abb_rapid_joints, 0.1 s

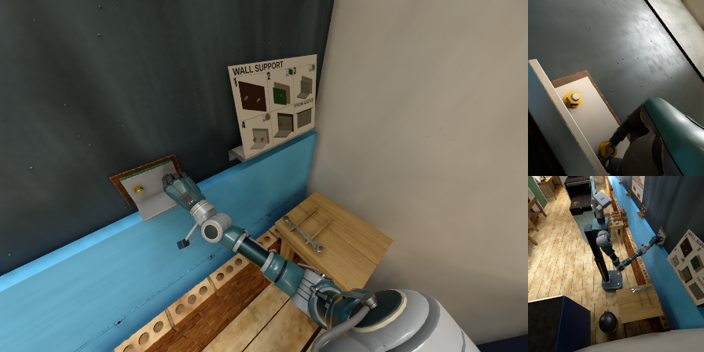R joints 19 14 -28 97 56 15 -65, 657 -21 1157, 99 8 -7, 4 40 91, 6, tips 15 31 125, 16 58 125, 6 45 63, -10 43 57, -22 42 52. Torso joints 811. Base. Head -32 40. Camera 124 -46 1542, 65 -40 -64, -53 -85 0
MoveAbsJ [19.5,14.5,-27.7,97.3,56.5,14.7,-65.1], vmax, fine, tool0;
g_MoveTo 5.9;
Set_thumb [15.5,30.6,124.8];
Set_index [15.7,58.3,125.5];
Set_middle [6.0,44.7,63.3];
Set_ring [-9.7,42.6,56.7];
Set_little [-22.1,41.9,51.8];
Set_torso [810.8];
Set_base [0.0,0.0,0.0];
Set_head [-31.9,40.0];

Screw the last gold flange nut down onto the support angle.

MoveAbsJ [19.2,13.4,-27.3,96.9,56.8,15.0,-65.5], vmax, fine, tool0;
g_MoveTo 0.0;
Set_thumb [20.8,58.7,113.9];
Set_index [19.6,35.1,115.4];
Set_middle [6.0,44.7,63.8];
Set_ring [-10.7,43.6,55.8];
Set_little [-21.1,41.8,50.8];
Set_head [-31.8,40.0];
